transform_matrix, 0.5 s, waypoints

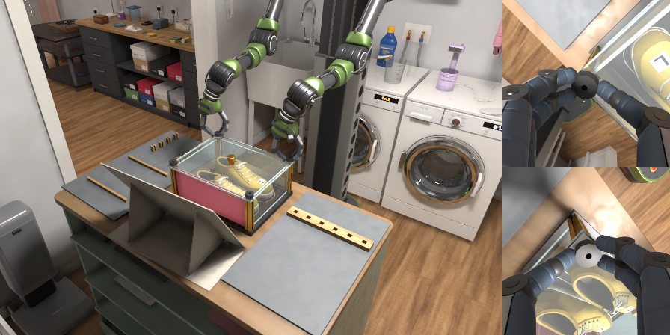R 690 -167 1030, -13 12 -98, -75 64 18, 19, tips 0 -18 145, 12 18 146, -12 18 146. L 690 159 1031, -11 15 -98, 62 -77 -18, 19, tips 0 18 145, 12 -18 146, -12 -17 146. Base. Camera 1721 696 1748, -69 -47 -55, -56 83 0
right matrix: -0.647 -0.751 -0.133 0.690 -0.762 0.637 0.115 -0.167 -0.002 0.176 -0.984 1.030; gripper: 0.019; thumb: 0.000 -0.018 0.145; index: 0.012 0.018 0.146; middle: -0.012 0.018 0.146
left matrix: 0.779 0.617 -0.110 0.690 0.626 -0.766 0.145 0.159 0.005 -0.182 -0.983 1.031; gripper: 0.019; thumb: 0.000 0.018 0.145; index: 0.012 -0.018 0.146; middle: -0.012 -0.017 0.146
base: 0.000 0.000 0.000

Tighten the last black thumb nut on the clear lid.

right matrix: -0.963 0.266 0.043 0.686 0.270 0.948 0.168 -0.168 0.004 0.173 -0.985 1.031; gripper: 0.003; thumb: 0.000 -0.011 0.143; index: 0.012 0.013 0.144; middle: -0.012 0.011 0.144
left matrix: 0.894 -0.440 0.079 0.687 -0.447 -0.880 0.157 0.158 0.000 -0.176 -0.984 1.030; gripper: 0.003; thumb: 0.000 0.009 0.141; index: 0.012 -0.010 0.144; middle: -0.012 -0.010 0.144
